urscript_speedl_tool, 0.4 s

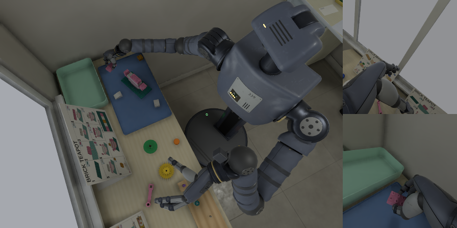R -375 1065 720, -19 94 -28, -82 0 57, 15, tips 15 26 124, 15 67 125, 7 45 62, -10 43 56, -22 42 51. L -17 618 31, -84 48 27, 29 -4 96, 96, tips 15 12 123, 21 -106 124, 4 -106 125, -13 -107 122, -28 -104 102. Base. Camera 1160, 0 93 36, 100 0 0

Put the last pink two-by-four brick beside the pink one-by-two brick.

speedl(in_tool([-0.003, -0.061, -0.031, 0.24, 0.02, -0.68]), a=5) # right
rq_move(255) # right
set_thumb([0.000, 0.000, 0.000]) # right
set_index([0.000, 0.000, 0.000]) # right
set_middle([0.000, 0.000, 0.000]) # right
set_ring([0.000, 0.000, 0.000]) # right
set_little([0.000, 0.000, 0.000]) # right
speedl(in_tool([0.000, 0.000, 0.000, 0.00, 0.00, 0.00]), a=5) # left
rq_move(0) # left
set_thumb([0.000, 0.000, 0.000]) # left
set_index([0.000, 0.000, 0.000]) # left
set_middle([0.000, 0.000, 0.000]) # left
set_ring([0.000, 0.000, 0.000]) # left
set_little([0.000, 0.000, 0.000]) # left
set_base([0.000, 0.000, 0.000])
